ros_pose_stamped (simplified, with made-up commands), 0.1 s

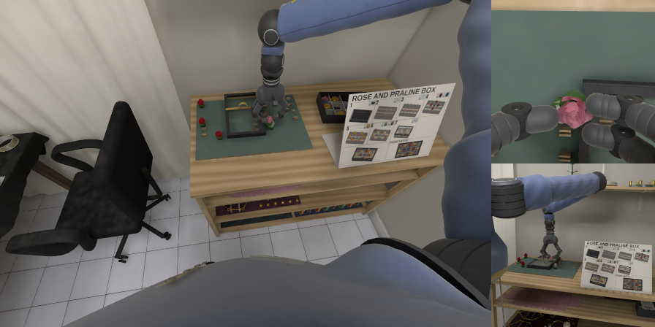R 749 -180 102, -1 -6 -100, 2 100 -6, 22, tips 0 -24 159, 15 20 161, -15 20 161. Base. Head -6 57. Camera 128 -12 718, 54 -5 -84, -10 -99 0
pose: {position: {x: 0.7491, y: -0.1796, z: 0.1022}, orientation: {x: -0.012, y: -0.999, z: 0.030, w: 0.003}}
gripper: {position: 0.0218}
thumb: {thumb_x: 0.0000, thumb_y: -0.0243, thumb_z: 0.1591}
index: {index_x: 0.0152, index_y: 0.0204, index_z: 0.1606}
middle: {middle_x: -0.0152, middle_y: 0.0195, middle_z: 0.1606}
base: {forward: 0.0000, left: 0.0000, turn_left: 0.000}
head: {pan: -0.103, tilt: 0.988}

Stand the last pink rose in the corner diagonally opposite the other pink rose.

pose: {position: {x: 0.7546, y: -0.2338, z: 0.1028}, orientation: {x: -0.060, y: -0.997, z: 0.043, w: 0.002}}
gripper: {position: 0.0069}
thumb: {thumb_x: 0.0000, thumb_y: -0.0196, thumb_z: 0.1571}
index: {index_x: 0.0152, index_y: 0.0163, index_z: 0.1592}
middle: {middle_x: -0.0152, middle_y: 0.0159, middle_z: 0.1594}
head: {pan: -0.101, tilt: 0.988}
